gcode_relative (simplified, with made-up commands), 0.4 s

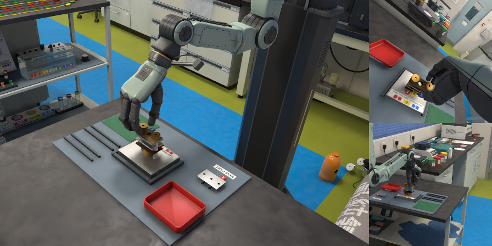R 580 -16 114, -1 0 -100, 100 1 -1, 30, tips 20 31 149, 31 80 150, 8 80 149, -13 49 79. Base. Camera 1066 585 641, -61 -57 -56, -71 70 8

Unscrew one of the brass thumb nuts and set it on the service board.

G91 G1 X-0.2 Y0.2 Z0.0 A0.2 B0.1 C-25.2 S30.1
